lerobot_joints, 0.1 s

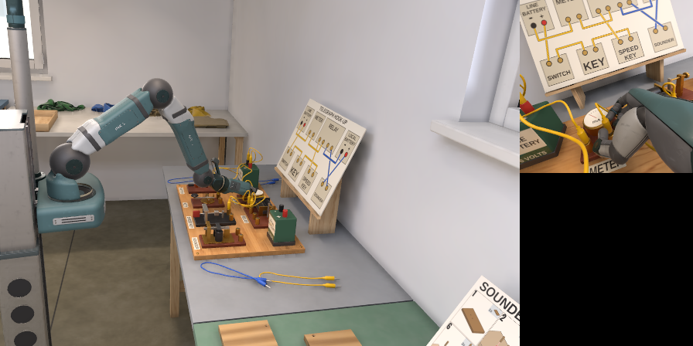R joints -10 48 108 -40 69, 705 155 64, 50 66 -55, 79 -62 -2, 8, tips 18 30 106, 18 64 108, 7 43 74. Torso joints 649. Base. Camera 38 -1443 755, 39 86 -33, 92 -39 7
{"j1.pos": -10.3, "j2.pos": 48.3, "j3.pos": 108.4, "j4.pos": -39.8, "j5.pos": 69.2, "grip.pos": 9, "thumb_x.pos": 17.5, "thumb_y.pos": 30.3, "thumb_z.pos": 106.3, "index_x.pos": 17.8, "index_y.pos": 63.8, "index_z.pos": 108.2, "middle_x.pos": 6.6, "middle_y.pos": 43.4, "middle_z.pos": 73.5, "t1.pos": 649.0, "forward.pos": 0.0, "left.pos": 0.0, "turn_left.pos": 0.0}

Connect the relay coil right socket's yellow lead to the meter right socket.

{"j1.pos": -10.3, "j2.pos": 48.0, "j3.pos": 108.7, "j4.pos": -40.1, "j5.pos": 69.3, "grip.pos": 9, "thumb_x.pos": 17.6, "thumb_y.pos": 30.2, "thumb_z.pos": 106.2, "index_x.pos": 17.3, "index_y.pos": 64.2, "index_z.pos": 107.2, "middle_x.pos": 6.6, "middle_y.pos": 43.7, "middle_z.pos": 73.0, "t1.pos": 649.0, "forward.pos": 0.0, "left.pos": 0.0, "turn_left.pos": 0.0}
